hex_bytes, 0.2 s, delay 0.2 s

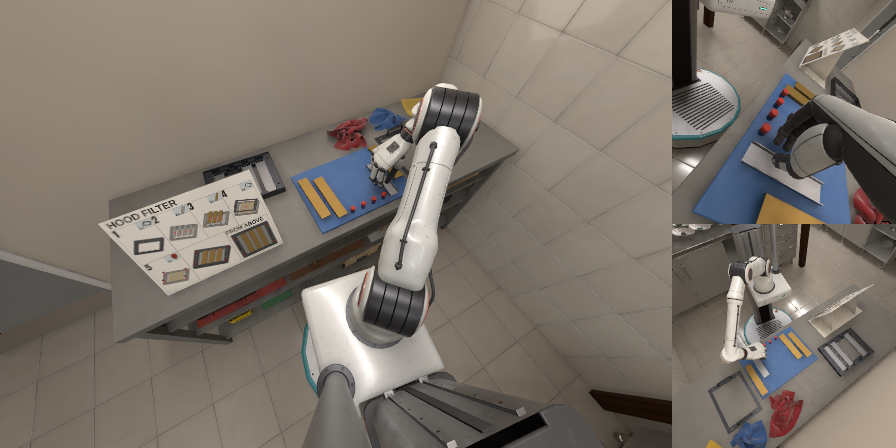R 205 738 632, 0 100 1, -88 0 -48, 13, tips 21 49 177, 34 84 178, 9 83 177, -14 57 94, -30 55 85. Base. Camera 1640, 0 87 50, 100 0 0

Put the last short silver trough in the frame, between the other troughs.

7FC7FB847800800800E87800800800800800800800800800800800800800800800800800800
